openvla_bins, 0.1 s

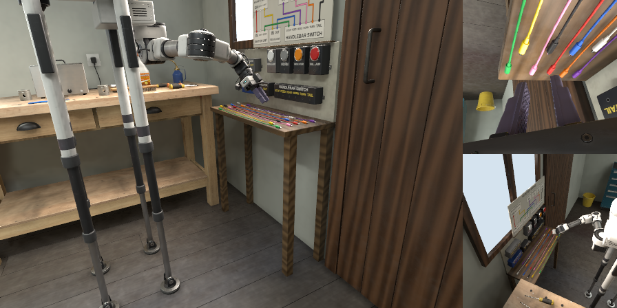R 150 -246 1258, 57 82 -6, 53 -32 79, 26. Base. Camera 1061, -5 -94 -33

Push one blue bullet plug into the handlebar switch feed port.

130 139 127 127 140 132 60 128 128 128
